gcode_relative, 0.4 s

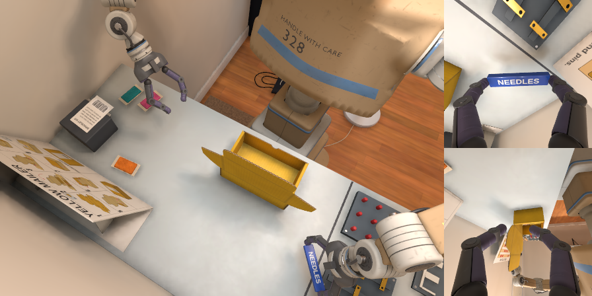R 379 -252 172, 8 67 -74, -99 14 1, 40, tips 0 -28 146, 0 28 147. L 490 299 95, 15 -14 -98, 68 73 0, 104, tips 0 62 147, 0 -59 147. Base. Camera 655 127 873, -32 -24 -91, -62 79 1

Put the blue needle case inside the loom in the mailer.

T1 G91 G1 X-0.4 Y1.6 Z0.5 A0.0 B0.0 C0.0 S40.3
T2 G91 G1 X-110.9 Y11.0 Z12.0 A0.6 B0.2 C19.5 S89.0
